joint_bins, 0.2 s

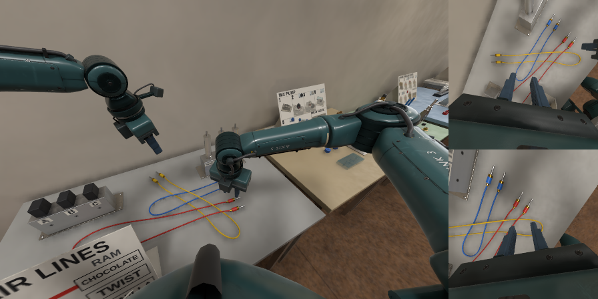R joints 93 23 -103 110 -100 82 -62, 410 -58 155, 14 -8 -99, -50 -87 0, 31. L joints 130 40 -125 105 110 -65 3, 484 169 303, 22 -10 -97, -78 -61 -12, 30. Torso joints 498. Base. Camera 115 -8 577, 77 -7 -63, -9 -100 0

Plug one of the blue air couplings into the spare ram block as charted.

120 114 122 91 119 129 151 71 106 131 128 134 104 141 132 71 129 128 128 128
